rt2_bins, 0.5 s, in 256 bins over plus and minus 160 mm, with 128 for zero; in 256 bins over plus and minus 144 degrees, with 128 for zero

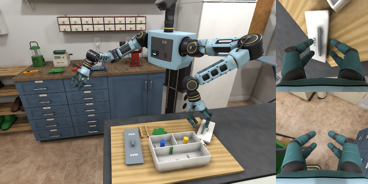R 641 -243 143, 64 -1 -77, -1 -100 0, 30, tips 19 -23 131, 19 23 131, -19 24 131, -19 -23 131. L 267 445 60, -13 36 -92, 30 -87 -38, 42, tips 19 29 131, 19 -29 131, -19 -29 131, -19 29 131. Base. Camera 938 747 571, -57 -69 -45, -77 64 0

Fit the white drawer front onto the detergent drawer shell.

0 128 128 128 128 128 128 187 128 128 128 128 128 128 128 128 128 128 128 128 127 133 116 128 128 128 160 128 128 128 128 128 128 128 128 128 128 128 128 128 128 128
